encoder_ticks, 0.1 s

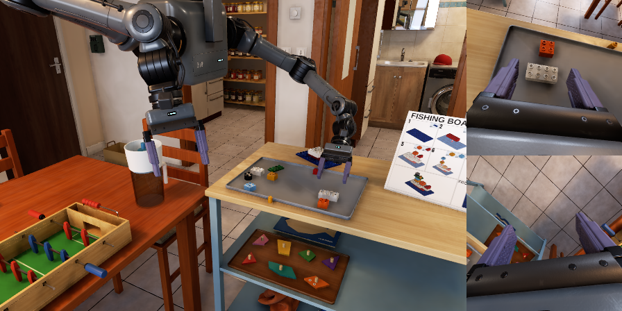R joints 30 115 -38 127 -61 0 -24, 343 -529 309, 28 -13 -95, -62 -78 -8, 94. L joints 59 30 -86 69 -40 22 -145, 544 37 76, 2 -78 -63, -100 -3 0, 76. Torso joints 497. Base. Camera 757 -1036 591, -45 81 -38, 87 48 -2
2387,3356,1610,3497,1358,2043,1774,94,2715,2392,1075,2830,1598,2298,402,76,497,0,0,2048

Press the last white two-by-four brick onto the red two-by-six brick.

2387,3355,1611,3497,1357,2042,1774,94,2707,2385,1069,2816,1607,2302,394,76,497,0,0,2048
